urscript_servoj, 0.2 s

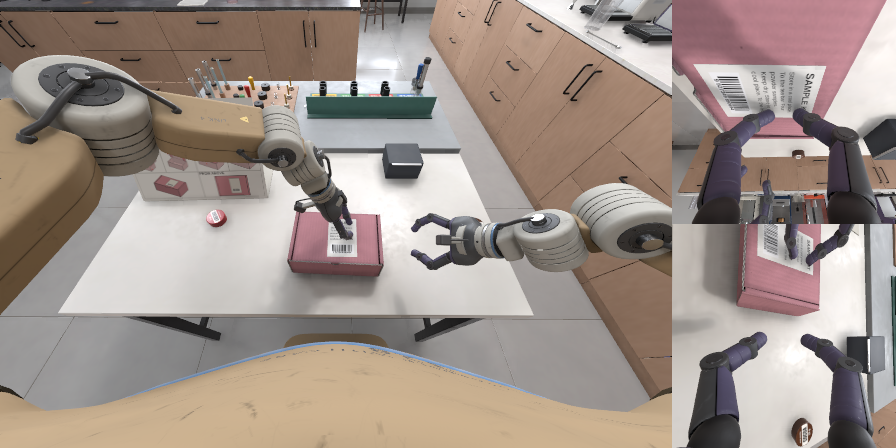R joints 42 60 -52 137 -60 -30 138, 350 -189 137, 43 48 -77, 88 -4 47, 39, tips 0 -28 146, 0 28 147. L joints 94 0 -116 77 -41 13 -6, 415 -35 97, 1 -41 -91, 100 2 0, 20, tips 0 18 146, 0 -19 147. Torso joints 516. Base. Head 0 56. Camera 92 -2 593, 56 0 -83, 0 -100 0
servoj([0.7404, 1.0474, -0.9086, 2.3944, -1.0412, -0.5235, 2.4094]) # right
rq_move(175) # right
set_thumb([0.000, -0.028, 0.146]) # right
set_index([0.000, 0.028, 0.147]) # right
servoj([1.6485, 0.0041, -2.0276, 1.3402, -0.7121, 0.2239, -0.1110]) # left
rq_move(214) # left
set_thumb([0.000, 0.018, 0.146]) # left
set_index([0.000, -0.019, 0.147]) # left
set_torso([0.516])
set_base([0.000, 0.000, 0.0000])
set_head([0.0016, 0.9765])

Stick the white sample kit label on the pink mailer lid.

servoj([0.7381, 1.0491, -0.9077, 2.3919, -1.0378, -0.5211, 2.4052]) # right
servoj([1.6359, 0.0022, -2.0353, 1.3395, -0.7042, 0.2137, -0.1131]) # left
set_thumb([0.000, 0.019, 0.146]) # left
set_index([0.000, -0.018, 0.147]) # left
set_base([0.000, 0.000, 0.0002])
set_head([0.0017, 0.9749])
